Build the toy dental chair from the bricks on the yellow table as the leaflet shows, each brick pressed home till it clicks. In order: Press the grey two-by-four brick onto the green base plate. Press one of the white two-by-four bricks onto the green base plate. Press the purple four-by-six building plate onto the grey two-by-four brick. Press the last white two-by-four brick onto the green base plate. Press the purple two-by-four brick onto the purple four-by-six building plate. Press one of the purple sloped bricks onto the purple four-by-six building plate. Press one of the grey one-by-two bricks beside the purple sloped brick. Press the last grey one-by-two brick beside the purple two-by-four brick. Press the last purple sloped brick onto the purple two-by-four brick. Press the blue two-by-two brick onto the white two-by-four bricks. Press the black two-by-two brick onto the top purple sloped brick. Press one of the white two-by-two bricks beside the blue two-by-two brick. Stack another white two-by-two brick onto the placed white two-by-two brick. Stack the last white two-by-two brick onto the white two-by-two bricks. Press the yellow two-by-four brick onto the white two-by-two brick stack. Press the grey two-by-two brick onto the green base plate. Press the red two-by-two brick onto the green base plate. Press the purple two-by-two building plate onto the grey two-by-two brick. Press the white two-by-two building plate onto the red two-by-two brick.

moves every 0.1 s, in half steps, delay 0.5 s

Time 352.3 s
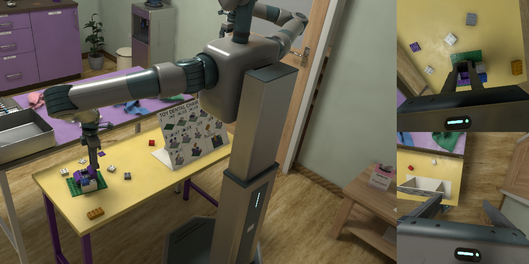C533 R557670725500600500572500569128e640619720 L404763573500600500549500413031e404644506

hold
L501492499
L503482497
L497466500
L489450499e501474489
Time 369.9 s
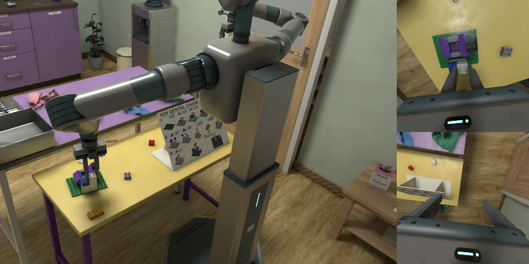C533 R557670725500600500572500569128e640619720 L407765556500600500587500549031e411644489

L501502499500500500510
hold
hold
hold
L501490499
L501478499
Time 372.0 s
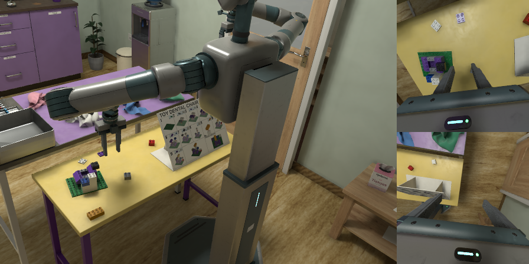C533 R557670725500600500572500569128e640619720 L424752589500600500580500560053e403649511

L568494624501486499500
L569494623500486500500
L568496624501486501500
L569500623501486501500e541524637
L568504624503486500500e549522630
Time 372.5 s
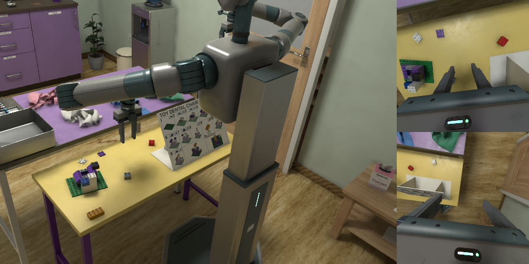C533 R557670725500600500572500569128e640619720 L438751615500600500573500568053e400657541

L566512623503486500500e556524627
L565524619501488499500e565530619
L563538616501488499500e574536613
L561546614503488500500e581538607
L560552613501488501500e589538603
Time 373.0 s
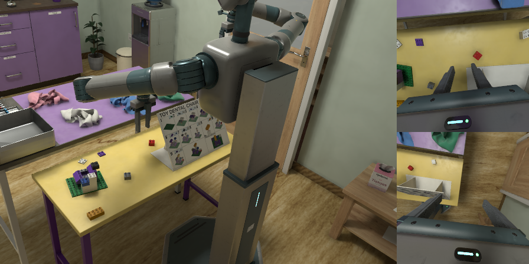C533 R557670725500600500572500569128e640619720 L453750642500600499566501575053e406664571

L561556611501488501500e598540598
L560558613503488500500e605538594
L560558613503488500500e614534592
L557556610504488502500e619528589
L555552604504488502500
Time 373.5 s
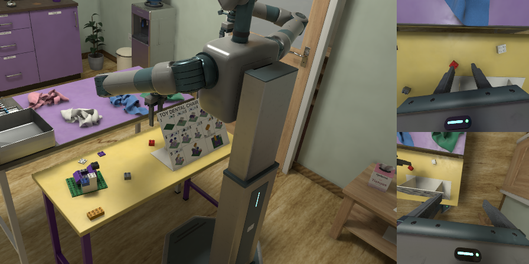C533 R557670725500600500572500569128e640619720 L466757668500600499559501581053e420670596

L546542585504490502500
L533530561503492500500
L519518537
hold
hold
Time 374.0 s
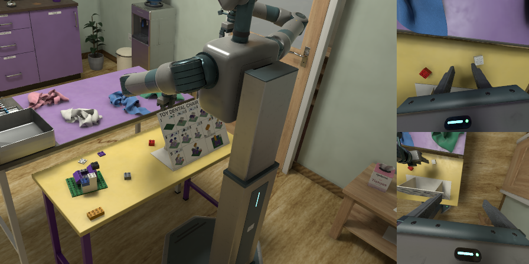C533 R557670725500600500572500569128e640619720 L479770692500600499551501586053e442677616

L497500500
hold
L499498499
L500500497
L499510499
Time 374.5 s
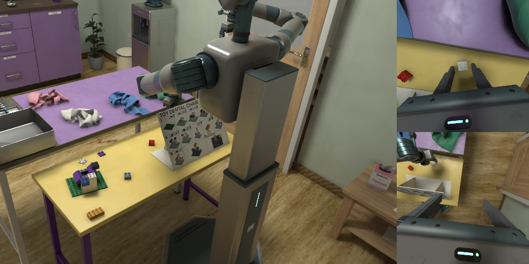C533 R557670725500600500572500569128e640619720 L485775703500600499547501588053e459680626

L497522497
L497528497
L499526496
L500516497
L500506497501500501500
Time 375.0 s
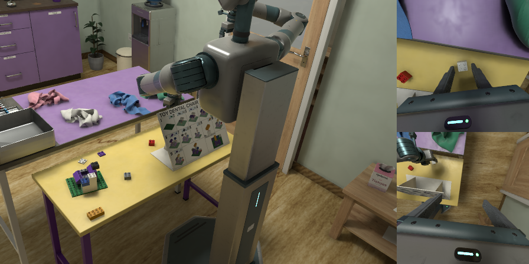C533 R557670725500600500572500569128e640619720 L485776703500600500547500588053e459680626

hold
hold
hold
hold
hold
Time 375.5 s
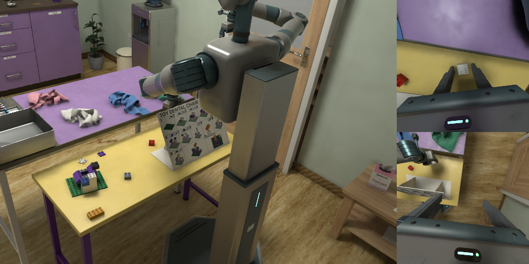C533 R557670725500600500572500569128e640619720 L485781703500600500547500588053e462683626

hold
hold
L500496497500500500460
L500496497500500500460
L500496497500500500460
L500498497500500500469
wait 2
L500490494
L499478493
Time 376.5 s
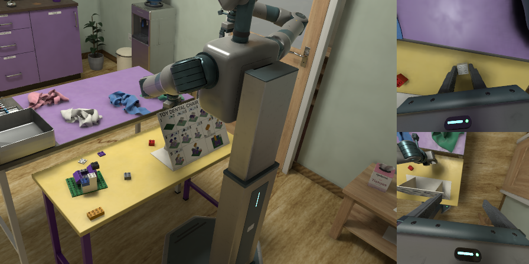C533 R557670725500600500572500569128e640619720 L485781703500600500547500588031e462683626

L491464481501502499500
L481452461501504499500e432480475
L464444433500508500500
L454440409499510499500
L447438395499512499500
L443438388499512499500e387470418
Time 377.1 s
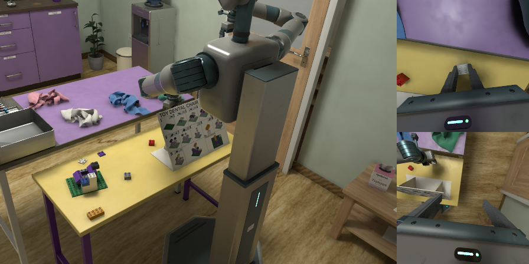C533 R557670725500600500572500569128e640619720 L485779702500600500547500588031e461682626

L442436386497512500500e394464417
L442438383497512500500e403462415
L443438385497512500500e410462411
L442442383497512500500e416462406
L440446382499512499500e422462400
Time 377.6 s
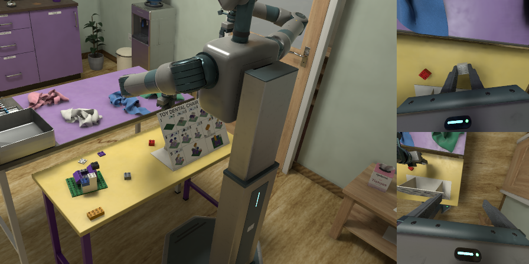C533 R557670725500600500572500569128e640619720 L476768687500600501553499585031e441678615

L439456380497512497500e430464394
L436466377497512500500e436466389
L435478376497514500500e443468385
L435488373497514500500
L437496374499514499500
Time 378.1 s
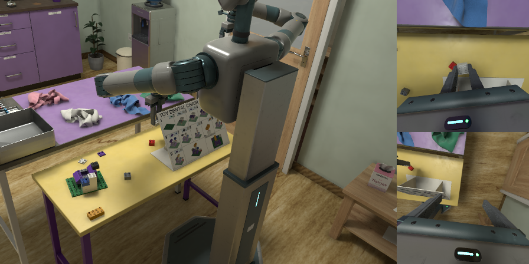C533 R557670725500600500572500569128e640619720 L464755664499600501560499580031e420670596

L437498374499512499500
L437500374500512500500
L437500374499512501500
L437502374499514501500e487466367
L435502376500514500500e494460366
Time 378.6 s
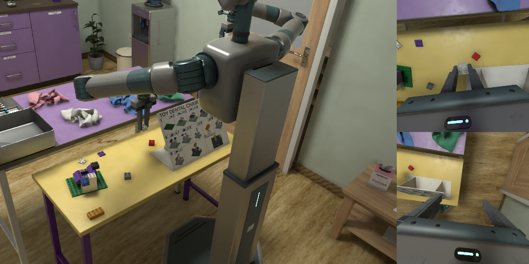C533 R557670725500600500572500569128e640619720 L450749638500600500567500574031e406663572

L435500376500514500500
L437500374499514499500
L437500374497512500500
L437502374499512501500
L437502374499512501500
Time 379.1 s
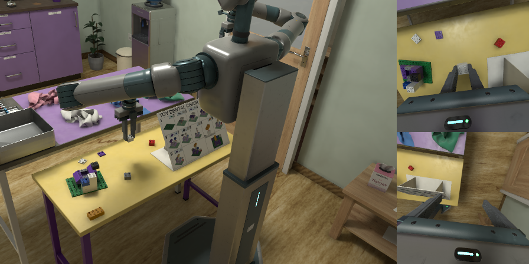C533 R557670725500600500572500569128e640619720 L437750612500600500574500567031e400658543

L438504376500514500500
L436506377500514500500
L439516383500512500500
L445530393499510501500
L456538414499508501500
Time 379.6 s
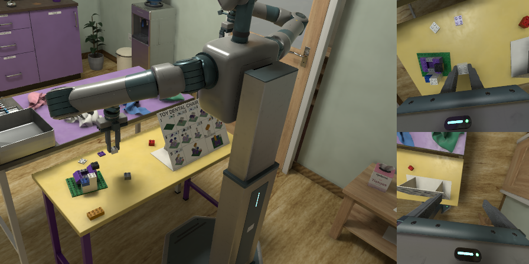C533 R557670724500600500572500569128e640619720 L423750586500600500580500560031e402650514

L470532439499506501500
L480522462501504501500
L491510481
hold
hold
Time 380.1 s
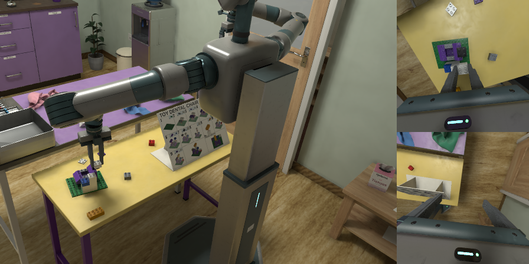C533 R557669724500600500572500569128e640619720 L410754562500600500585500552031e410642491

hold
hold
hold
hold
L504498502
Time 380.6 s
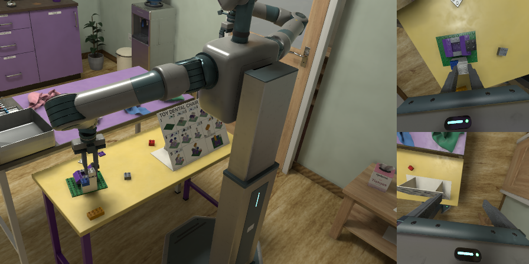C533 R557670724500600500572500569128e640619720 L406758556500600500587500550031e413641486

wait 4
L500510500
L500518500
L499512499
L500500497
hold
